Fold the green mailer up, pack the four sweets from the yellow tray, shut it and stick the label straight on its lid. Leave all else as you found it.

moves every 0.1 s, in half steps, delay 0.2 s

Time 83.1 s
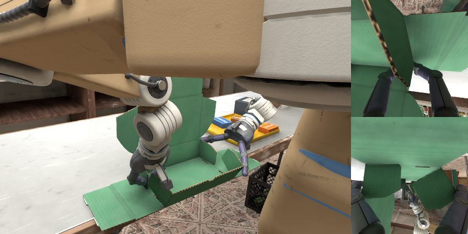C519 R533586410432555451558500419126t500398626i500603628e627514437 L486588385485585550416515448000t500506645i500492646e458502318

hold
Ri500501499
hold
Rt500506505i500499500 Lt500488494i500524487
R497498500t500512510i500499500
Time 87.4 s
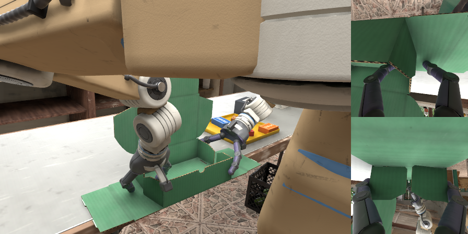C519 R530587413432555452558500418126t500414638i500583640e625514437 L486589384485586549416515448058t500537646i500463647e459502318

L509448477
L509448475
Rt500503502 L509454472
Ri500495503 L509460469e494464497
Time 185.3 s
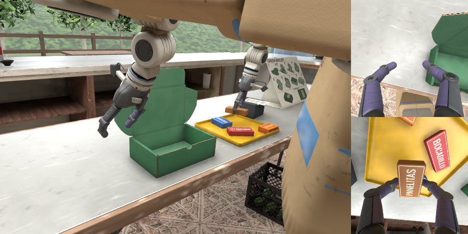C519 R570575506478597502453491412044t500471646i500532646e616496461 L467557393460585534560497580058t500537646i500463647e476484322

R420472393483508494500e451472495
R423472390487510490500e441470494
R422474386492512486500e427460488
R423478385499514482500e410462479
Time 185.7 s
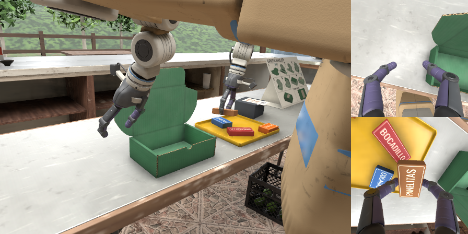C519 R551570483480597490447481417044t500471646i500532646e611490461 L467557393460585534560497580058t500537646i500463647e476484322

R425482389506516480500e401466471
R418488390514520486500e389472458
R412496396523522492500e385474445
R408504400524524502500e386486435
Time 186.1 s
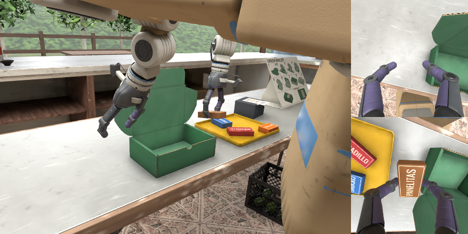C519 R534566460491599493436489424044t500471646i500532646e594482458 L467557393460585534560497580058t500537646i500463647e476484322

R407510409524522510500e397502433
R426524427518518513500e424516446
R450534451511512511500e449530463
R475550474506506509500e470542481
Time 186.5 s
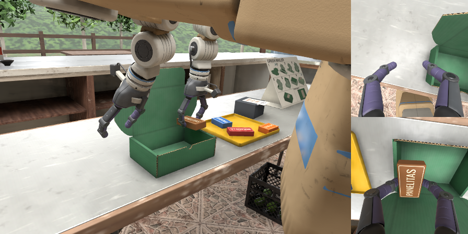C519 R514568441491599512425501434044t500471646i500532646e571479446 L467557393460585534560497580058t500537646i500463647e477484322

R493558490e485546493
R503564500e493550499
R503560500
R503550497
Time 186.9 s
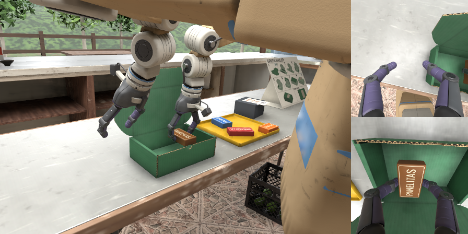C519 R509578436487598516422500437044t500471646i500532646e564486440 L467557393460585534560497580058t500537646i500463647e477484323

R503532497
hold
R503502500
hold
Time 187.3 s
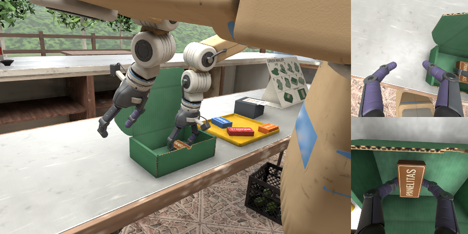C519 R509589436487598516422500437044t500471646i500532646e563494440 L467557393460585534560497580058t500537646i500463647e477484322

hold
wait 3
R503496500
hold
hold
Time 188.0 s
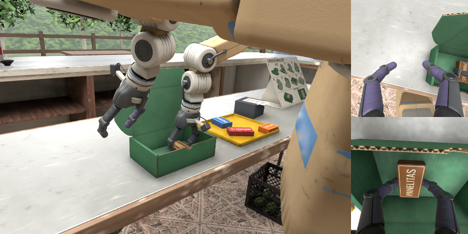C519 R509590437487598516422500437044t500471646i500532646e563494440 L467557393460585534560497580058t500537646i500463647e477484322

hold
R501498499t500508498i500487497
Rt500499500i500499500
Rt500498500i500502500
Rt500496500i500504500
Ri500504500
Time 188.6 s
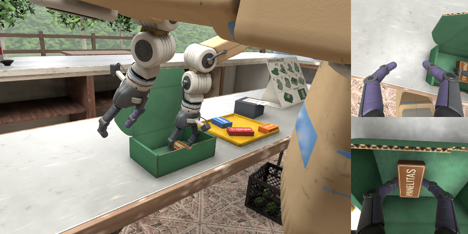C519 R510590437487598516422500437045t500470646i500532646e563494440 L467557393460585534560497580058t500537646i500463647e477484322

R503496497t500497500
Rt500497500i500501500
hold
hold
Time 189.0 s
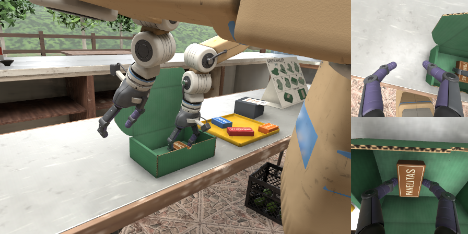C519 R510590437487598516422500437054t500466646i500536646e563494440 L467557393460585534560497580058t500537646i500463647e477484322

hold
R501476499t500496500i500503500
R501452499
R501430499
R504420499
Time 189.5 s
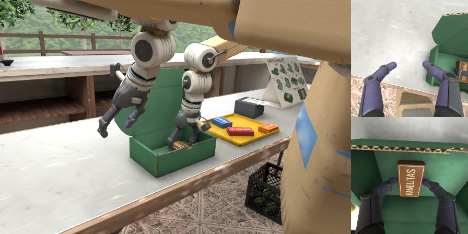C519 R510589437487598516422500437057t500463646i500537646e563493441 L467557393460585534560497580058t500537646i500463647e477484322

R521426513500490497500
R541440533500478494500
R567458557499466490500
R586478570497458489500e583472550
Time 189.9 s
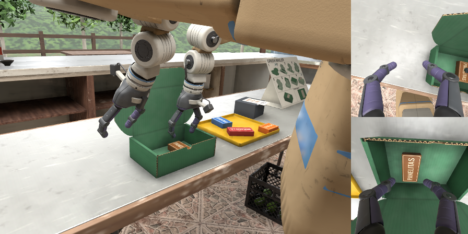C519 R511574438486598516424500435062t500460646i500539646e567484443 L467557393460585534560497580058t500537646i500463647e477484322

R595492577494454491500
R598496580494454494500
R600502579496456496500
R597504576494458497500
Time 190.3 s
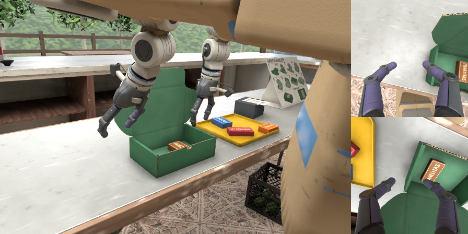C519 R527569452488599510445502416062t500460646i500539646e584478453 L467557393460585534560497580058t500537646i500463647e477484322

R598508574496460501500
R598508572499462504500
R605510570500460506500
R604510563503460509500
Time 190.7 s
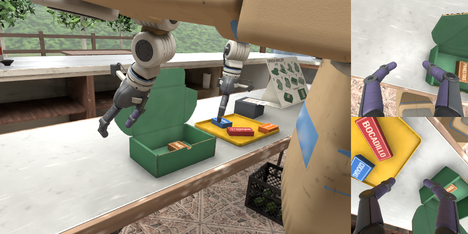C519 R546570466488599503470499405062t500460646i500539646e607480460 L467557393459585534560497580058t500537646i500463647e476484322

R587508543504466510500
R563504525504476507500
R530498510503486503500
R511498503
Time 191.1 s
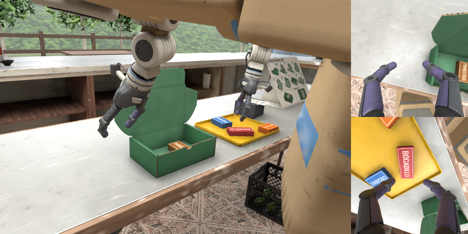C519 R569573481480598499500499400062t500460646i500539646e628485460 L468557393459585534560497580058t500537646i500463647e476484322

hold
hold
R493528496
R484558496
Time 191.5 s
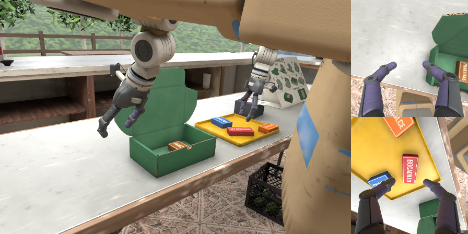C519 R573573483479598498506500400062t500460646i500539646e632486459 L467557393460585534560497580058t500537646i500463647e476484322

R487564496
R493552496
R499540496e486528503
R500530497e490526501 L501496496
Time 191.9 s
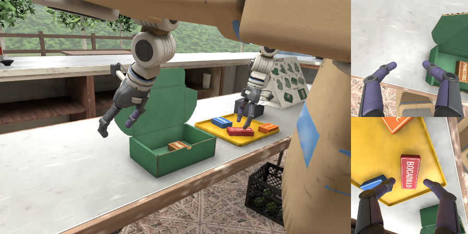C519 R571583483480598498506500400062t500460646i500539646e628489460 L467557393460585534560497580058t500537646i500463647e476484322

R503516497e494520503
Re496506501
hold
R500498497
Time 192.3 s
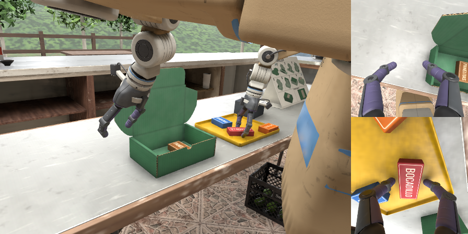C519 R570590483480598498506500400062t500460646i500539646e626493460 L467557393460585534560497580058t500537646i500463647e476484322

Rt500505500i500495500
hold
Rt500505500
Rt500505500i500495500
